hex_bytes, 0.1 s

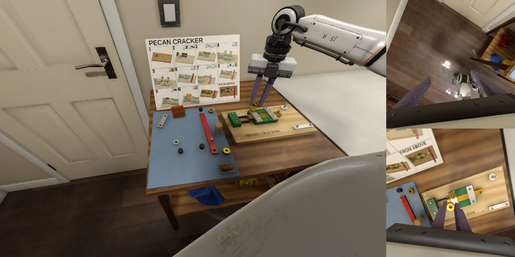R 247 334 467, -1 100 -1, 96 1 -29, 24. L -440 248 -12, 0 100 1, 66 0 76, 128. Base. Head -29 46. Camera 439, 0 72 70, 100 0 0

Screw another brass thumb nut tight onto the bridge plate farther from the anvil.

88E8CD8147FF803744EC1800800800800800800000800800800800800
